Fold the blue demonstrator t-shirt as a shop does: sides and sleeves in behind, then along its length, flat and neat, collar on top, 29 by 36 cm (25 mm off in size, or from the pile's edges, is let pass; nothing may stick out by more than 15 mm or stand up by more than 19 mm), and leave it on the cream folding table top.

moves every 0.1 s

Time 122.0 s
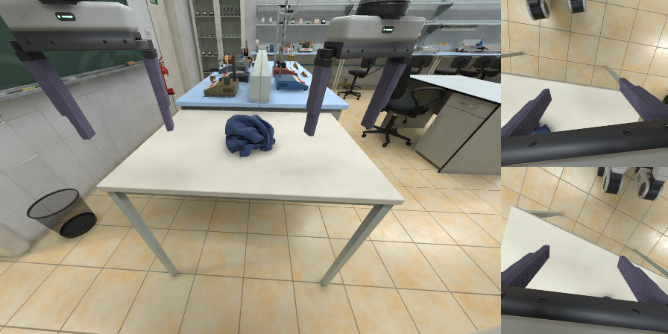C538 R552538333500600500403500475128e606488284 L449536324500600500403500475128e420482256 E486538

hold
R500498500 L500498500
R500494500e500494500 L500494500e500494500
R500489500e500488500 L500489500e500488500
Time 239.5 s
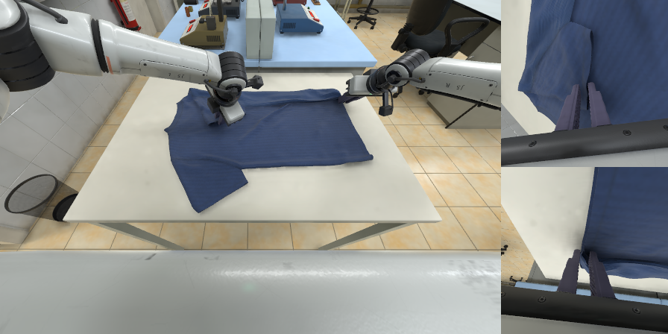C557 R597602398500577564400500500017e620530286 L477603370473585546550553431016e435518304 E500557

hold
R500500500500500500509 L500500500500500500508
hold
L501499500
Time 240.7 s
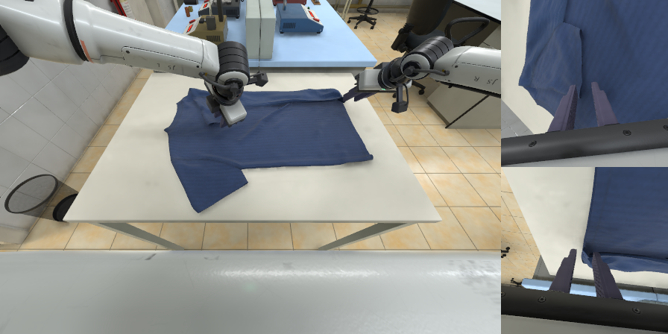C557 R598595391500578563400499500030e625527280 L480596362475586545549551430028e432513303 E500557

R500486490493504502500 L489484487492507498500e477488492
R500486491493504503504 L487483488492507498500e476487490
R500486491493504503500 L486482488492507497500
R500486491493504502500 L485482488492506497504
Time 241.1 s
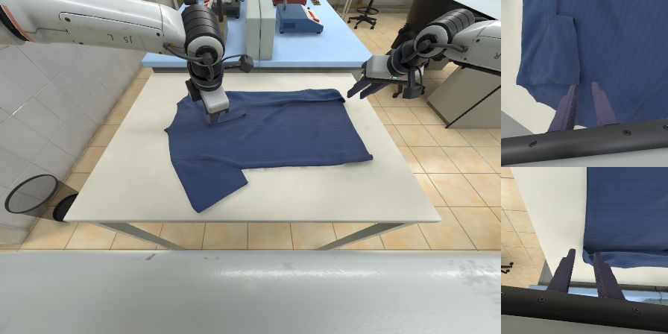C557 R598588387500585553400495508034e624523281 L473588356484592536542539418028e421508298 E500557

R500484491493504502500 L482481487492506498500
R500484491493504502504 L481479487493507498505
R501483491493504502500 L480479488493506498500
R500484492494503502500 L481480489493506498500
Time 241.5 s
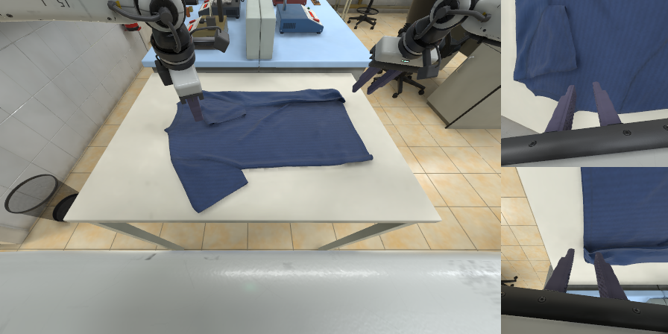C557 R598581383500590544401493514038e623520282 L465579350490596527535529411033e410505293 E500557

R500490495496502502500 L488488493495504499500
L496495497
hold
hold
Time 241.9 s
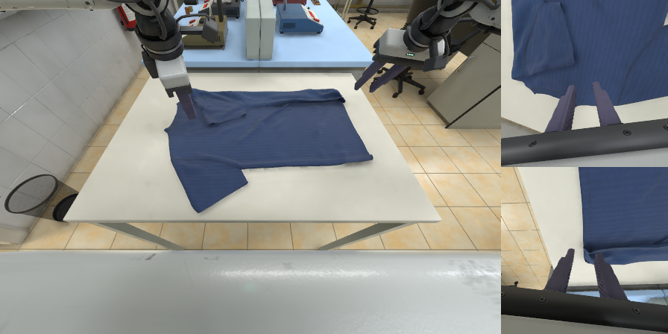C557 R598579382500591542401492515038e622518282 L463576349491597525533526409033e407505290 E500557

R500501488498507502500 L503502488498497500500
R500502476497514505500 L506503475497495499500
R500502472497516506500 L508502469497494498500
R500502472496516506500 L508503470497494498500
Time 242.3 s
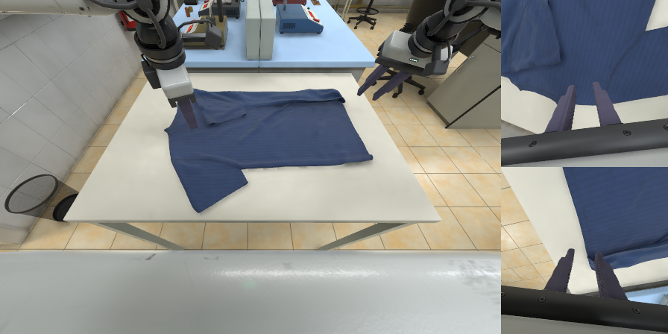C557 R598580372501592539407487535038e626518278 L466577338492598520540522411033e406504290 E500557

R499503473496516506500e509496487 L508504471496494498500e499495497
R499503473496516506503 L508504471496494498500
R498503473496516506500 L507503471496494498500
R499503474496516506500 L507504472496495498500
